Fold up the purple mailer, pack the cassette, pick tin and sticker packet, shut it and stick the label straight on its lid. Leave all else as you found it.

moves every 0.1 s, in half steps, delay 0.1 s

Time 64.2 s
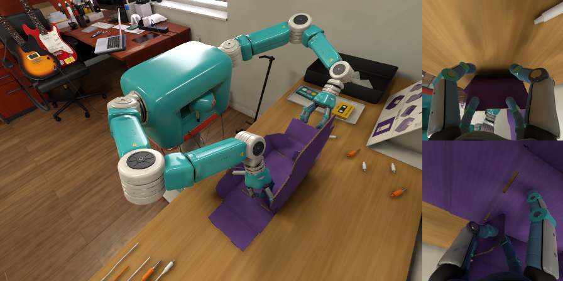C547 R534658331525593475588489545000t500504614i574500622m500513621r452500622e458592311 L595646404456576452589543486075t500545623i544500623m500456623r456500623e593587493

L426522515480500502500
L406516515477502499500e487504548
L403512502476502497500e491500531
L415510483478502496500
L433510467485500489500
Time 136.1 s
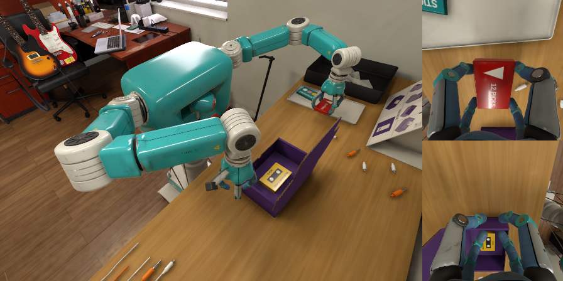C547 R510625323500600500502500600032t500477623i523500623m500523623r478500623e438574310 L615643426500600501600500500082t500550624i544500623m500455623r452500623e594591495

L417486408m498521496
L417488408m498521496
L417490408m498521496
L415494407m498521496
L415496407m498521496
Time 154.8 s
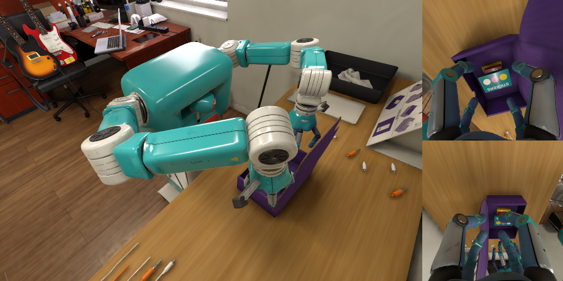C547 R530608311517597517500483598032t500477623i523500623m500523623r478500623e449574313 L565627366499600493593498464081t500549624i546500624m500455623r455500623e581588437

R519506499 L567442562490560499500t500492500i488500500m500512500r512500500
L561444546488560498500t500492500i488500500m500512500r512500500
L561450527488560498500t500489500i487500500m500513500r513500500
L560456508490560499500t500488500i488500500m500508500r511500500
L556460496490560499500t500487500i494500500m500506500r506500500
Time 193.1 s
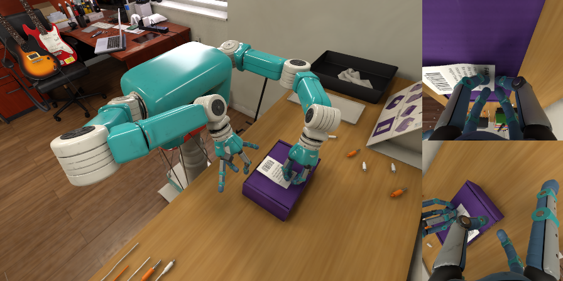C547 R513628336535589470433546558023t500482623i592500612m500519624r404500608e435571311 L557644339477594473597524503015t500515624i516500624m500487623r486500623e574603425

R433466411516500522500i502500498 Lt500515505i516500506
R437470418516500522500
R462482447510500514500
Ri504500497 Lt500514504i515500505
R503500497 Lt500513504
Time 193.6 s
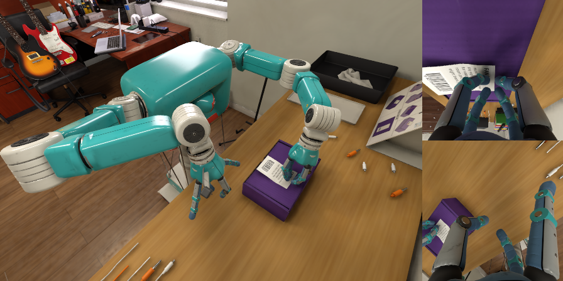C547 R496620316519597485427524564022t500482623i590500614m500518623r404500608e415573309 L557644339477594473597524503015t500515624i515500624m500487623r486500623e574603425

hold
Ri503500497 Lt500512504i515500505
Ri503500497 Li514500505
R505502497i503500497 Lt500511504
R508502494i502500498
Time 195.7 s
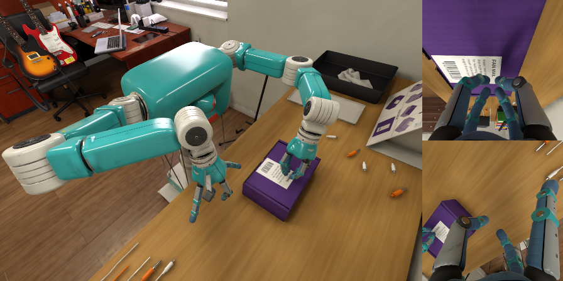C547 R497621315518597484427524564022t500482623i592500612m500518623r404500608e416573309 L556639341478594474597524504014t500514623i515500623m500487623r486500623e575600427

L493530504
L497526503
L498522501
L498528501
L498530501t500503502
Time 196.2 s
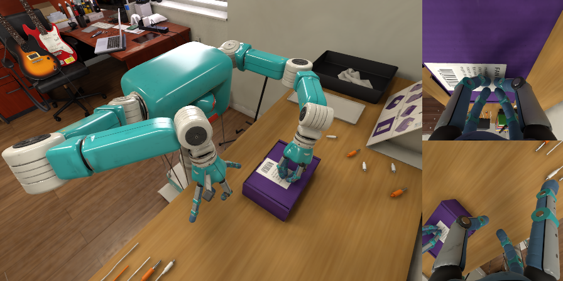C547 R497620315518597484427524564022t500482623i592500612m500518623r404500608e416573309 L555645341478594473597524504011t500511621i512500622m500487623r486500623e576603427

L498530501t500505503
Lt500507505i505500504
Lt500509506i507500505
Lt500511506i508500505
Lt500512506i509500505
Lt500514507i510500506
Lt500515507i511500506
Lt500516507i512500506
L498510501t500517507i514500506
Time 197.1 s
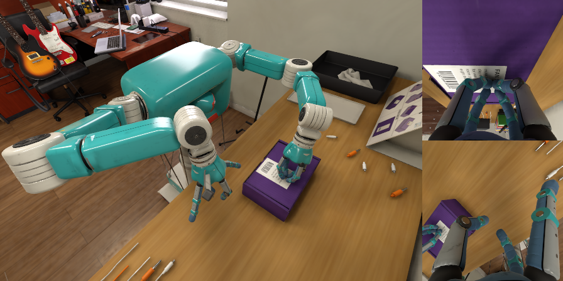C547 R497621315518597484427524564022t500482623i592500612m500518623r404500608e416573309 L555645342478594473597523504008t500508620i509500621m500487623r486500623e576604428

L494492505t500519508i515500507
L477484522t500518507i515500506
L456486541t500515505
L460504536t500508502i501500500
L480520517t500501500i493500497
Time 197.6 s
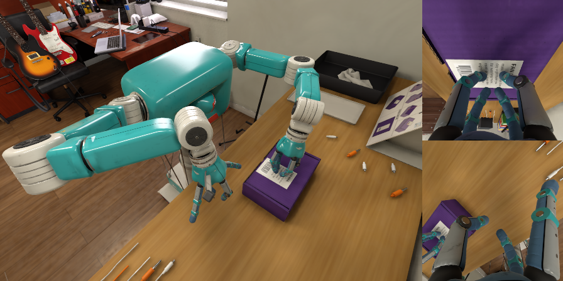C547 R497621315518597484427524564022t500482623i592500612m500518623r404500608e416573309 L549643347478594474597523504026t500526628i523500627m500487623r486500623e578602430

L494532505501500502500t500497499i491500496
L494540505t500496499
L491542503t500496500i496500498
L486538504t500498500
L489516503t500502502i498500500m500501500r501500500
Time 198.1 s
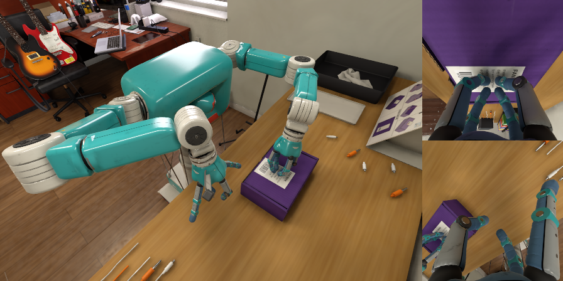C547 R497621315518597484427524564022t500482623i592500612m500518623r404500608e416573309 L549645347479594472597522504012t500512622i513500622m500487623r486500623e579603432

L490492505t500499500i495500498m500507497r507500497
L473482521t500496498i491500495m500511494r512500494
L455482537t500502501i502500501m500498501r498500501
L461498532r495500502
L483516514t500504502
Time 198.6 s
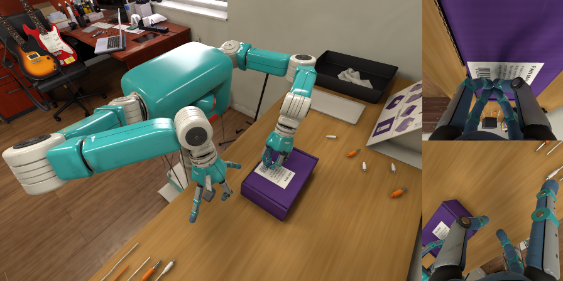C547 R497621315518597484427524564022t500482623i592500612m500518623r404500608e416573309 L542643352478594474597524504008t500511622i509500621m500490621r491500621e581602433

L495526503
L498524501m500499500
L497526503
L498526501i503500502
Lt500506504i505500503
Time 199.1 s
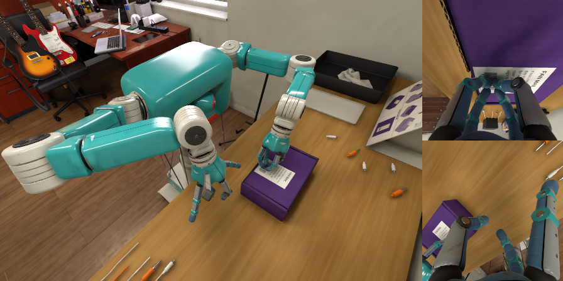C547 R497620315518597484427524564022t500482623i592500612m500518623r404500608e416573309 L541646353478594473597524504009t500509620i510500621m500486623r487500623e581603434

Lt500508504i507500503
Lt500509505i508500504
Lt500510505i509500504
Rt500496500m500503500 L498520499t500512506i510500505
Rt500488500m500511500 L498510499t500513507
Rt500480500m500519500 L498496499t500514507i512500506
Rt500475500m500525500 L500482500t500514507
Rt500473500m500528500 L502470501t500513505i510500504
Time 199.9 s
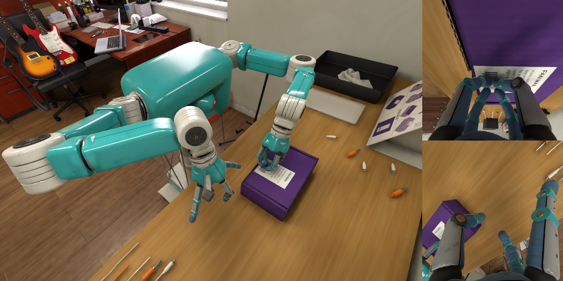C547 R497621315518597484427524564041t500472623i592500612m500526624r404500608e416573309 L541645353478594474597524504012t500511622i513500623m500486623r487500623e581603434

Rt500473500m500529500 L502474501i501500500
Rt500473500m500530499 Lt500496498i495500498
Rt500483500m500522499 L498496501t500491496i493500497
Rt500490500
Rt500496499 Lt500495498
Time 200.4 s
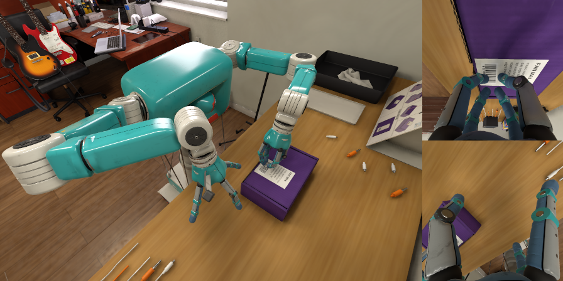C547 R497621315518597484427524564124t500431624i592500612m500568624r404500608e416573309 L541641353478594474597524504019t500519625i517500625m500486623r487500623e581601434

hold
R497498503
R494496505
R494494505
hold
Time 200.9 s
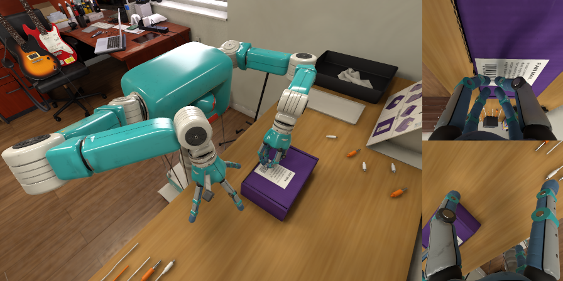C547 R497621315518597484427524564126t500427623i592500612m500573623r404500608e415573309 L541641353478594474597524504014t500514623i514500623m500486623r487500623e581601434

hold
L503492505t500501500m500499500r499500500
L526472525t500509500i509500500m500491500r490500500
L552450549500498500500t500517500i517500500m500483500r482500500
L566448564t500524500i525500500m500476500r475500500
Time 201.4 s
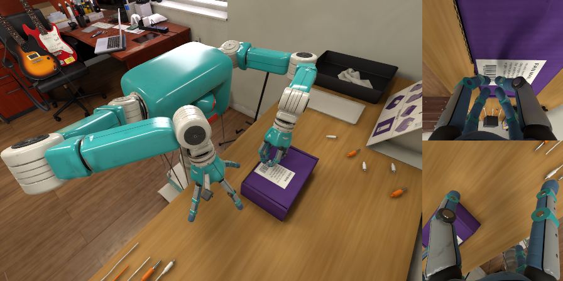C547 R496620315518597484427524564126t500427623i592500612m500573623r404500608e415573309 L543639355477594474597524504018t500516623i515500623m500485623r485500623e582600436

L569454569t500526500i528500500m500472500r472500500
L571462570501500498500t500527500i529500500m500471500r471500500
L571462570t500527500i529500500m500470500r471500500
R498498501 L571464570t500525500i529500499m500471500r471500500
L566468566m500480499r480500499
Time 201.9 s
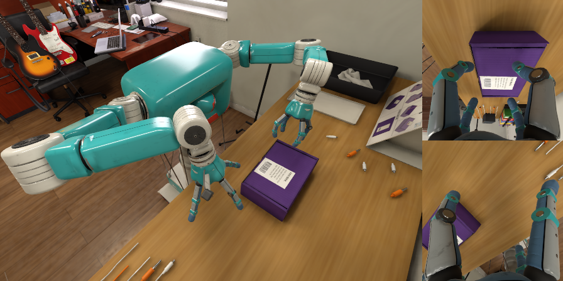C547 R496620316518597484427524564126t500427623i592500612m500573623r404500608e415573309 L562627373478594473597524505094t500554624i553500624m500447624r447500624e592595456

L542480542t500510499
hold
L500496500
hold
hold
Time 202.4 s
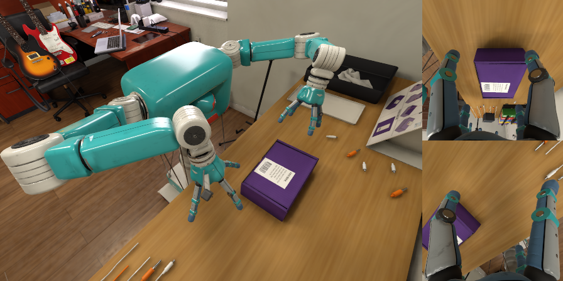C547 R496620315518597484427524564126t500427623i592500612m500573623r404500608e415573309 L571623382477594474597525505126t500573623i573500623m500428623r427500623e594594465

L498498501
hold
hold
hold
hold
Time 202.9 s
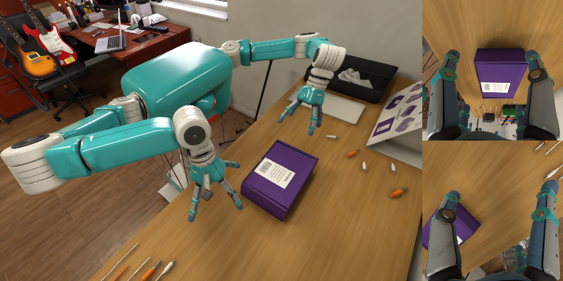C547 R496620315518597484427524564126t500427623i592500612m500573623r404500608e415573309 L571623382477594474597525505126t500573623i573500623m500428623r427500623e594594465

hold
hold
hold
hold
hold
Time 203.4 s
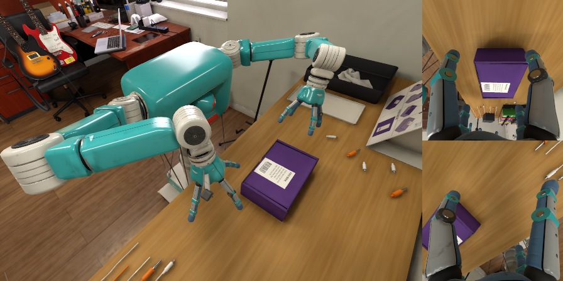C547 R496620315518597484427524564126t500427623i592500612m500573623r404500608e415573309 L571623382477594474597525505126t500573623i573500623m500428623r427500623e594594465

done
